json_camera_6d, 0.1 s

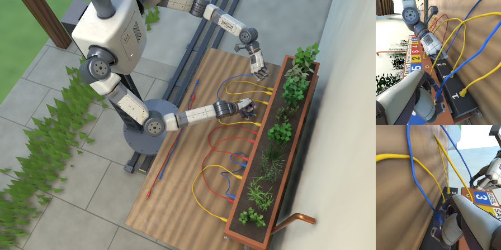R 333 -55 1522, 74 53 42, 40 -84 37, 2, tips 20 33 107, 18 57 108, 7 45 63, -10 43 56, -22 41 51. L 396 -246 1501, 76 49 43, 36 -86 35, 3, tips 20 -33 107, 18 -57 108, 6 -45 63, -10 -43 56, -22 -42 51. Base. Camera 1422, -10 -42 -90
{"right": {"position": [0.333, -0.055, 1.522], "rotation": [-0.544, 0.107, 0.832, 0.396, -0.842, 0.367], "gripper": 0.002, "thumb": [0.020, 0.033, 0.107], "index": [0.018, 0.057, 0.108], "middle": [0.007, 0.045, 0.063], "ring": [-0.010, 0.043, 0.056], "little": [-0.022, 0.041, 0.051]}, "left": {"position": [0.396, -0.246, 1.501], "rotation": [-0.542, 0.113, 0.833, 0.363, -0.862, 0.353], "gripper": 0.003, "thumb": [0.020, -0.033, 0.107], "index": [0.018, -0.057, 0.108], "middle": [0.006, -0.045, 0.063], "ring": [-0.010, -0.043, 0.056], "little": [-0.022, -0.042, 0.051]}, "base": [0.000, 0.000, 0.000]}

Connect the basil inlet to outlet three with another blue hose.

{"right": {"position": [0.342, -0.048, 1.526], "rotation": [-0.538, 0.107, 0.836, 0.384, -0.852, 0.356], "gripper": 0.000, "thumb": [0.020, 0.044, 0.101], "index": [0.020, 0.046, 0.101], "middle": [0.007, 0.045, 0.063], "ring": [-0.010, 0.043, 0.056], "little": [-0.021, 0.041, 0.052]}, "left": {"position": [0.406, -0.240, 1.501], "rotation": [-0.540, 0.107, 0.835, 0.381, -0.853, 0.356], "gripper": 0.000, "thumb": [0.020, -0.040, 0.104], "index": [0.019, -0.052, 0.106], "middle": [0.006, -0.045, 0.062], "ring": [-0.011, -0.043, 0.056], "little": [-0.021, -0.041, 0.051]}, "base": [0.000, 0.000, 0.000]}
